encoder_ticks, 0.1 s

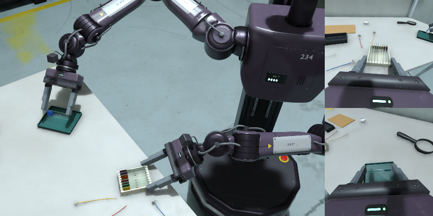R joints 56 132 -79 94 -17 32 -89, 333 -714 57, 77 -9 -63, -11 -99 0, 74. L joints 57 -17 -62 67 -29 -29 -129, 502 -387 23, 36 -84 -41, -92 -39 0, 69. Torso joints 515. Camera 1018 -277 826, -69 -10 -71, -16 99 1
2687,3547,1152,3122,1856,2414,1034,74,2691,1850,1344,2805,1716,1719,583,69,515

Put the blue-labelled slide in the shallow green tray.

2688,3525,1140,3114,1865,2401,1032,73,2691,1851,1344,2806,1715,1718,584,66,515
